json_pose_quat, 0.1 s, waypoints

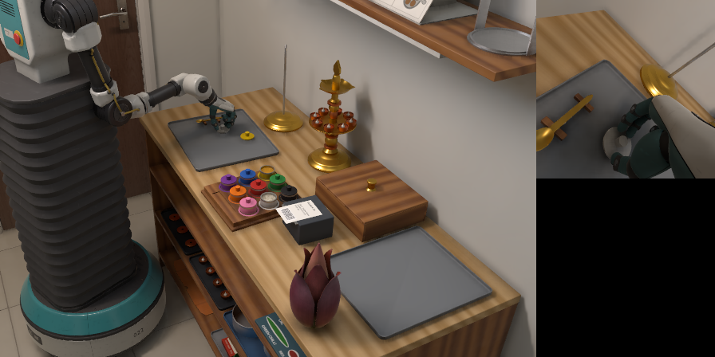R 488 -269 819, 0 0 -100, 97 -23 0, 29, tips 15 25 124, 24 69 125, 6 68 125, -10 40 66, -21 40 59. Base. Camera -891 -1726 1924, 62 55 -56, 67 -74 2
{"arm": {"position": [0.488, -0.269, 0.819], "rotation": [0.001, -0.785, -0.619, 0.002], "gripper": 0.029, "thumb": [0.015, 0.025, 0.124], "index": [0.024, 0.069, 0.125], "middle": [0.006, 0.068, 0.125], "ring": [-0.010, 0.040, 0.066], "little": [-0.021, 0.040, 0.059]}, "base": [0.000, 0.000, 0.000]}

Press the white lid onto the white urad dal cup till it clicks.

{"arm": {"rotation": [0.001, -0.788, -0.616, 0.002], "gripper": 0.027, "thumb": [0.015, 0.027, 0.124], "index": [0.024, 0.066, 0.125], "middle": [0.006, 0.066, 0.125]}, "base": [0.000, 0.000, 0.001]}
